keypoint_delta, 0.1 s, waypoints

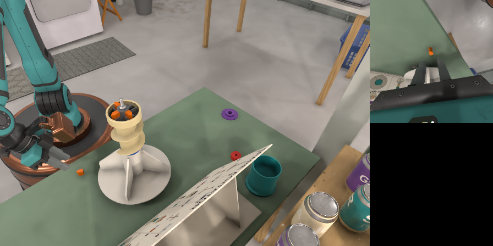R -355 647 494, 51 85 15, -28 0 96, 29. Base. Camera 724, 1 69 72, 100 -2 0

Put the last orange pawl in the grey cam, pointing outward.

R511518503500500500501500500 B499500500
